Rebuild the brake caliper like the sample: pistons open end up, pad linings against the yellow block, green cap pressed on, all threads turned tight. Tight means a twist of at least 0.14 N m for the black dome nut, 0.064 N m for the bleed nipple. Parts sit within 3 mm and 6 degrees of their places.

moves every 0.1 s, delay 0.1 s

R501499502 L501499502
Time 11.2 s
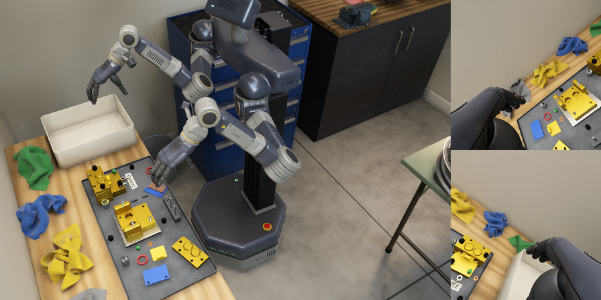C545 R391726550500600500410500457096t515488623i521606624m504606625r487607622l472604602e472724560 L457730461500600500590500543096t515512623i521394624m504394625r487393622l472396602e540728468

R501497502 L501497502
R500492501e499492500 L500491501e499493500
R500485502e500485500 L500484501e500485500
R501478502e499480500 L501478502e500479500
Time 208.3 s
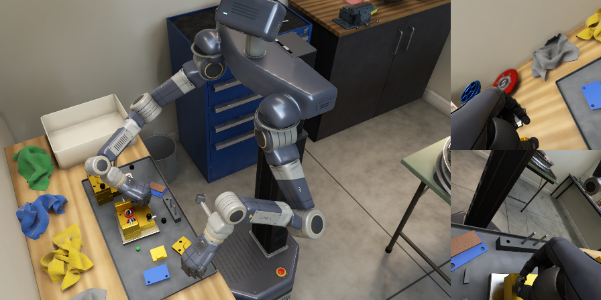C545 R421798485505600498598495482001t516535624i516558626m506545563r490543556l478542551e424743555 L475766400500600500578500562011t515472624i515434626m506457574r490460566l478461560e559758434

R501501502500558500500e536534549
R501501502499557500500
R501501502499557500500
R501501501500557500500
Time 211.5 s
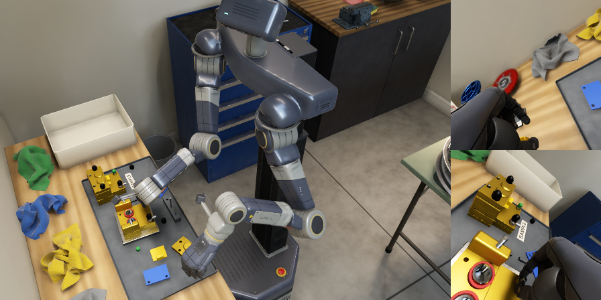C545 R421798486500600506472494596002t516534625i517558625m506545563r490543556l478542551e479756516 L475766400500600500578500562011t515472624i515434626m506457574r490460566l478461560e558758434

R499501502500540500500e483459468
R499500502499533500500e480467478
R500500502500524500500e484478488
R500500502500513500500
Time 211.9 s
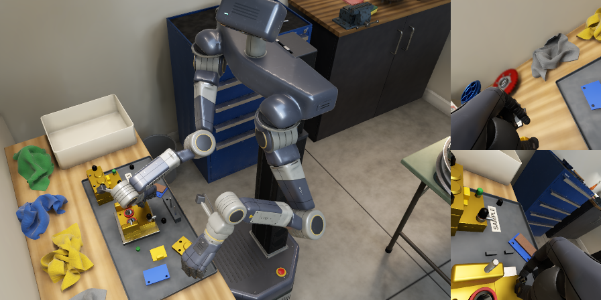C545 R421798485502600505526494596002t515535625i516558626m506545563r490543556l478542551e474740503 L475766400500600500578500562011t515472624i515434626m506457574r490460566l478461560e558758434

hold
hold
R500500502500498500500t502508498i500493498
R500499502500495500500t501503499i500498499
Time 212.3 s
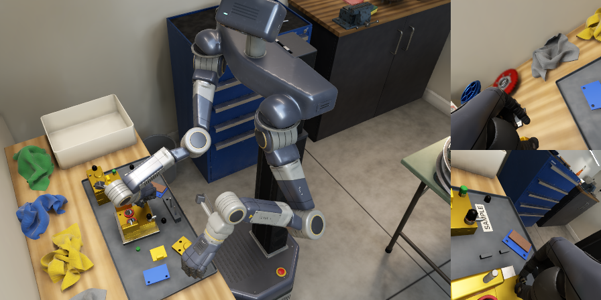C545 R421798485503600505537494593002t516535625i516558626m506545563r490543556l478542551e472737502 L475766400500600500578500562011t515472624i515434626m506457574r490460566l478461560e558758434

R500498502500490500500t500499500i500501500
R500498502500485500500t500498500i500502500
R500497502500476500500t500497500i500503500
R501497502501467501500t500496500i500504500e529518511
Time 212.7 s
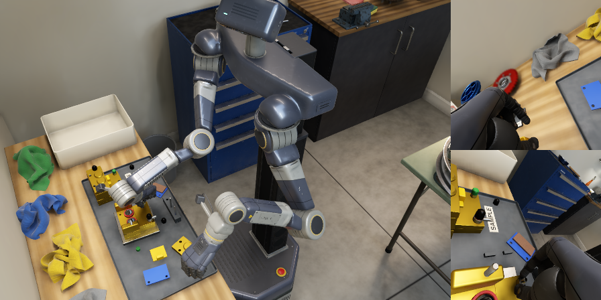C545 R421798486502600505523494597005t515533625i516560626m506545563r490543556l478542551e475740502 L475766400500600500578500562011t515472624i515434626m506457574r490460566l478461560e558758434

R501499501501456501500t500495500i499505500m500498503r500498504l501498502
R501500501500447501500t500497500m500498505r500499504l500499503
R501499502500444500500m500499507r500498507l501498506e536539545
R501499502501443500500m500500504l500499504
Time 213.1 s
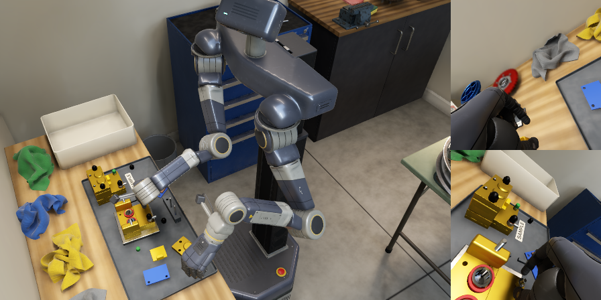C545 R421798486497600506459494591011t515528625i515564626m506543565r490541559l479540553e491752512 L475766400500600500578500562011t515472624i515434626m506457574r490460566l478461560e558758434

R500499502500443501500r500500504
R500499502500443500500m500500502r500500502l500500502
R500499502500443500500r500500502
R499499502500444500500m500500502
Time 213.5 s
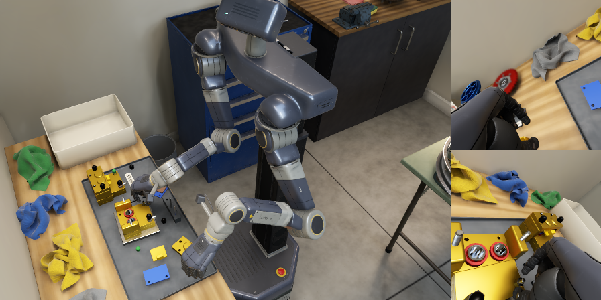C545 R421798486494600502404493526012t515528625i515565626m507543570r490541564l478539557e497768539 L475766400500600500578500562011t515472624i515434626m506457574r490460566l478461560e558758434

R499499502500447500500m500500502r500500502l500500501
R500500502500450500500m500500502
R500500502500453500500m500500502l501500501
R499500502500457499500m500501502
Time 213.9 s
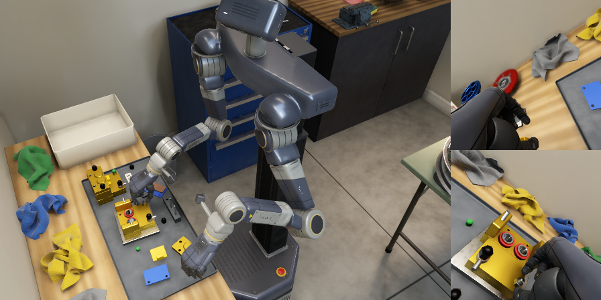C545 R421797486494600497416493447011t515528625i515565626m507543572r490541566l478539559e489774562 L475766400500600500578500562011t515472624i515434626m506457574r490460566l478461560e558758434

R499501502500460499500e496499486
R499501502500459499500
R499501502500457499500
R500500500499454500500
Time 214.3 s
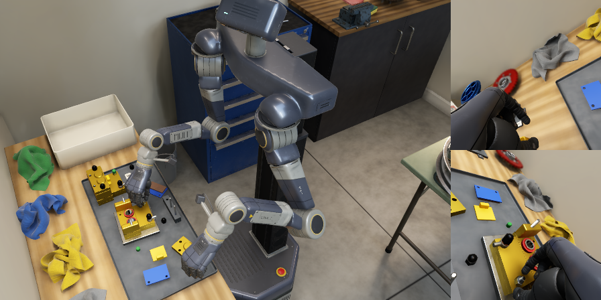C545 R421798486498600495465494407012t515528625i515565626m507544574r490541566l479539559e487773557 L475766400500600500578500562011t515472624i515434626m506457574r490460566l478461560e558758434

R499499500499449500500
R500499500500444500500
R500499500500442500500
R499499502500449500500
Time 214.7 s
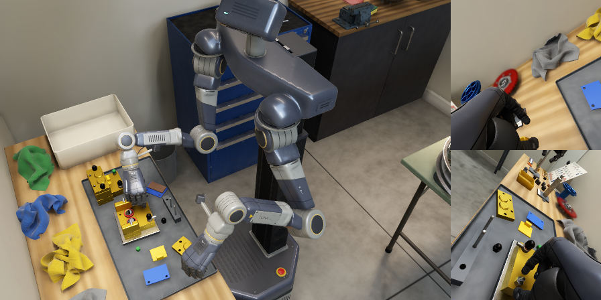C545 R421798485503600494540493409012t515528625i515565626m507544574r490541566l479539559e474768537 L475766400500600500578500562011t515472624i515434626m506457574r490460566l478461560e558758434

R499499502500465500500
R501499501500478500500e478493500
R501499501500482501500e476497513
R501499501500483500500e473497518
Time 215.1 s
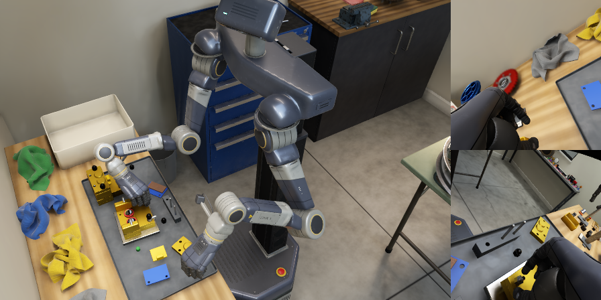C545 R421797485506600496584493446012t515528625i515565626m507544574r490541566l479539559e459761531 L475766400500600500578500562011t515472624i515434626m506457574r490460566l478461560e559758434

R501500501500484499500e473494515
R501501501500483500500e475491511
R501501500499478500500e471486509
R502501500499472500500e467479505
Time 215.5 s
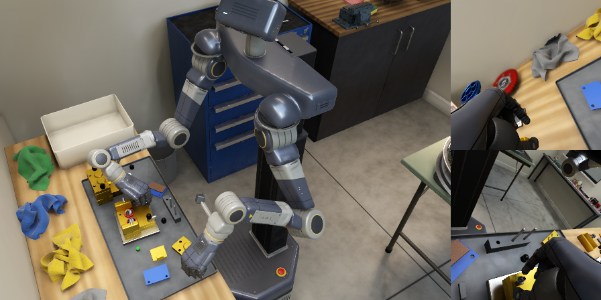C545 R421797485507600498595493470012t515528625i515565626m507544574r490541566l479539559e448759538 L475766400500600500578500562011t515472624i515434626m506457574r490460566l478461560e558758434

R501501501500470500500e468474499
R500502502500473500500e475476494
R500502502500478500500e484481492
R501501501500488500500
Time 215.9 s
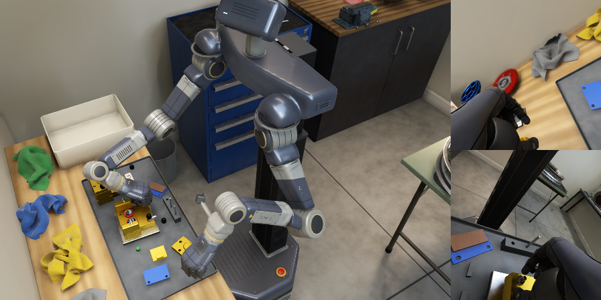C545 R421798485507600501599493512012t515528625i515565626m507544574r490541566l479539559e435749539 L475766400500600500578500562011t515472624i515434626m506457574r490460566l478461560e559758434

R501500501500496500500
hold
hold
Rt499501499
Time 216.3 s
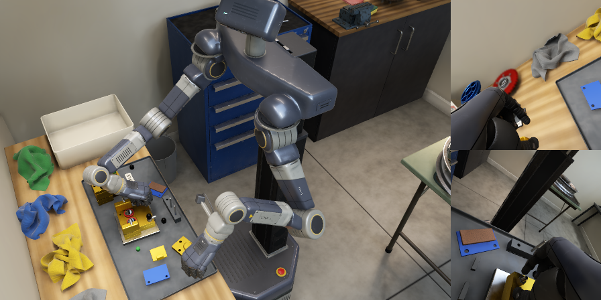C545 R421799485507600502597493523011t515528624i515565626m507544574r490541566l479539559e433747537 L475766400500600500578500562011t515472624i515434626m506457574r490460566l478461560e559758434

hold
R502500501
hold
hold
R501499501t500499501
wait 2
Rt500505500i500494500
R501500501500501500500t500506500
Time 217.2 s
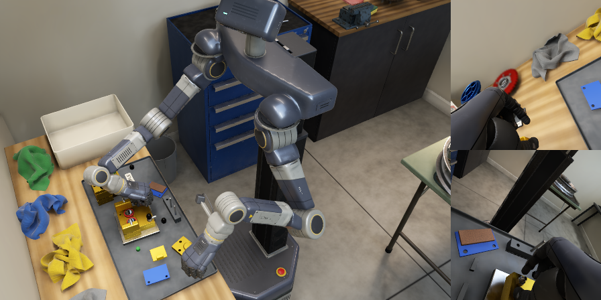C545 R421798485507600502597493523011t515528625i515565626m507544574r490541566l479539559e433747537 L475766400500600500578500562011t515472624i515434626m506457574r490460566l478461560e559758434

R501500501500502500500t500506500i500494500
R500500501500502500500t500506500i501493500
R500500502500505500500t500501500i501494500
R501500502500509500500t501503499i501496499
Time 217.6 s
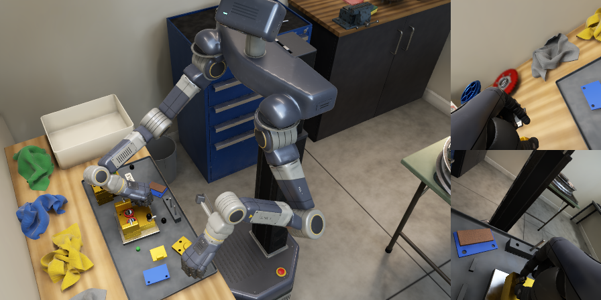C545 R421799485507600502597493521003t515533625i516559626m507544574r490541566l479539559e433747537 L475766400500600500578500562011t515472624i515434626m506457574r490460566l478461560e559758434

R501500502500516500500t501508497i501492496m500500499r500500498l500500499
R500500502500525500500t502514495i502488495m500500497r500500497l500500497
R500500502499538500500t502515495i502487495
R501500502499549500500m500500497r500500497
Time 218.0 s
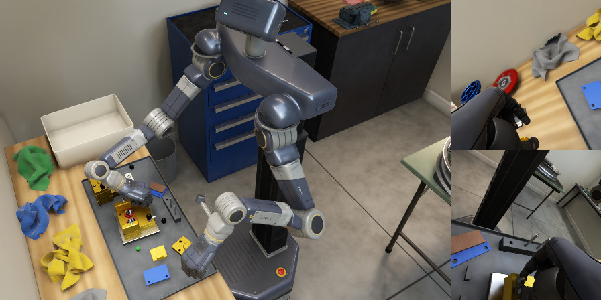C545 R421799485507600500600493496002t514534624i516558625m507544573r490541565l479540558e436752543 L475766400500600500578500562011t515472624i515434626m506457574r490460566l478461560e559758434

R501499502500553500500t503513496m500500497r500500497l501501498e534532534
R501499502500554500500m500500497l501501498
R502499502499554500500m500500497r500500497l501501498
R502499502499553500500m500500497r500500497l500500498
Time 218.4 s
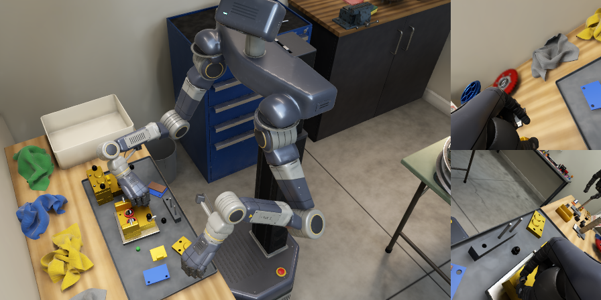C545 R421799485505600495568494427001t513535624i516558626m507544569r490541561l479540555e450766557 L475766400500600500578500562011t515472624i515434626m506457574r490460566l478461560e559758434

R502499502500553500500
R502499501500553500500t504513496m500500497r500501497l500500498
R503499501500550500500
R503499501500546500500m500500497l500501498
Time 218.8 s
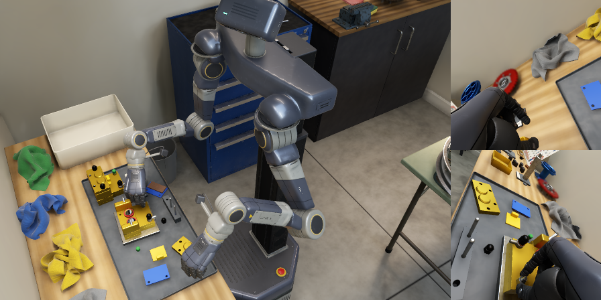C545 R421799486500600493492493401001t513535624i516558626m507544566r490541559l479540553e474774564 L475766400500600500578500562011t515472624i515434626m506457574r490460566l478461560e559758434

R503499500500544501500t504513496m500501498r499501498
R503499500500543501500
R504499500500542500500
R503500499501543500500
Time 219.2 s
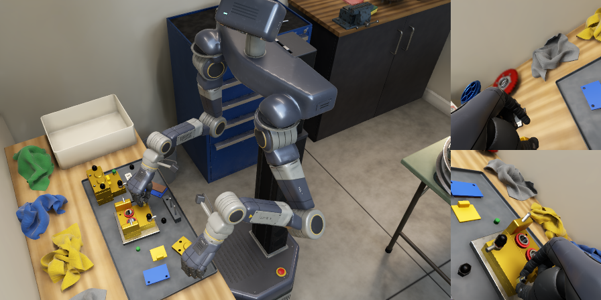C545 R421799486496600495430493429001t514536624i516558626m507545563r490542556l478541551e484774568 L475766400500600500578500562011t515472624i515434626m506457574r490460566l478461560e558758434

R503500498501544500500
R502499499501547501500
R502499498501551501500
R501500498501554501500
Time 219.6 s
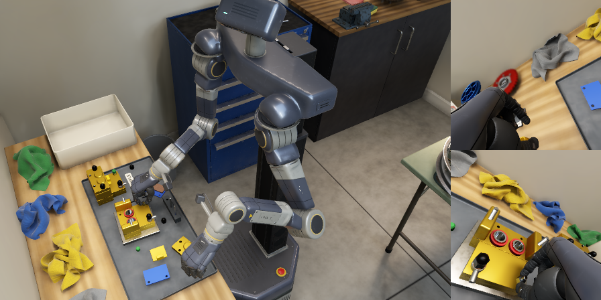C545 R421799486494600499401494490001t514536624i516559626m507545563r490542556l478541551e475773561 L475766401500600499578500562011t515472624i515434626m506457574r490460566l478461560e558758434

R501499499501554500500t504511497m500500499r500501500
R500499499501543500500
R500498499501527500500e507490467
R500499499500519500500t506512496e524494471
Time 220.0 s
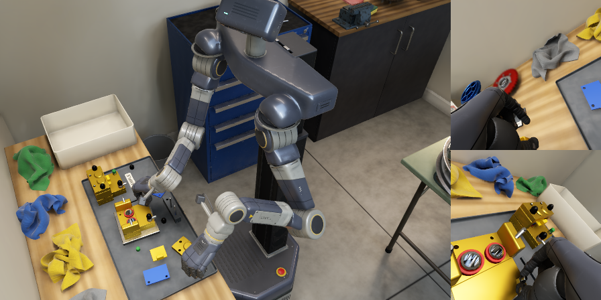C545 R421799486494600504421493561001t513536624i516558626m507545563r490543556l478541551e464767542 L475766400500600500578500562011t515472624i515434626m506457574r490460566l478461560e558758434

R501499500500517500500e525493472
R501499499501517500500e521490472
R500499499501517500500e517488472
R500499499500520500500e516483470
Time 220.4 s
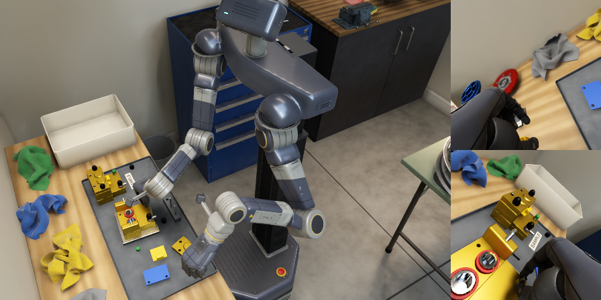C545 R421799486496600505441493581002t514535624i516558626m507545562r490543556l478541551e474765530 L475766400500600500578500562011t515472624i515434626m506457574r490460566l478461560e558758434

R499499500500527500500e514474462
R499499500501532500500e508467457
R500500500501535500500e499462459
R500500500500538500500e488458463
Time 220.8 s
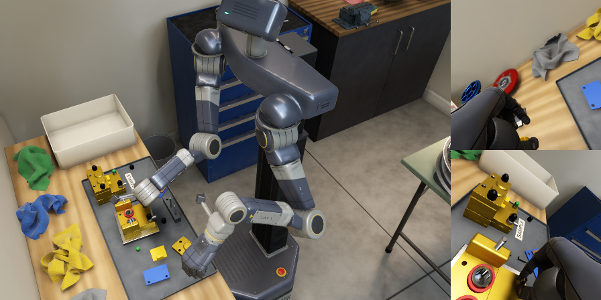C545 R421799486498600506478493597002t513534624i516557625m507545562r490543556l478541551e479755515 L476766400500600500578500562011t515472624i515434626m506457574r490460566l478461560e558758434

R500500500500537500500t508514496e480460471
R500500499500529500500e479470481
R500500500500518500500
R500500500500508500500
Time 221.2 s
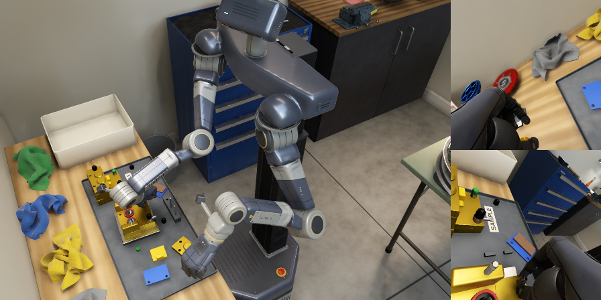C545 R421799485502600506530493595002t513535624i516557626m507545562r490543556l478541551e473739503 L475766400500600500578500562011t515472624i515434626m506457574r490460566l478461560e558758434

hold
hold
R500499500500498499500t504508498i501492498
R500499500500495499500t500501500i500499500
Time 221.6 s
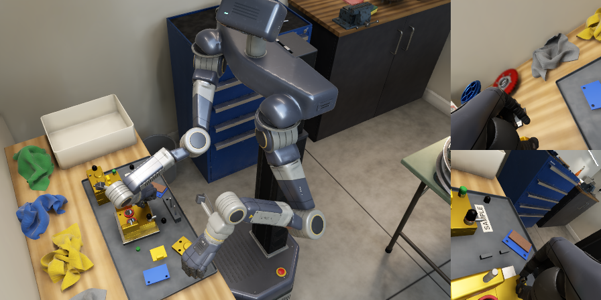C545 R421799485502600506537493593002t514535624i516558626m507545562r490543556l478541551e471738502 L475766400500600500578500562011t515472624i515434626m506457574r490460566l478461560e558758434

R500498500500490500500t500499500i500501500
R501497500500485500500t500497500i500502500e513504500
R502497500500477500500t500496499i500503499
R502497501500468500500t500494499i499506499m500500502r500499501l500499501
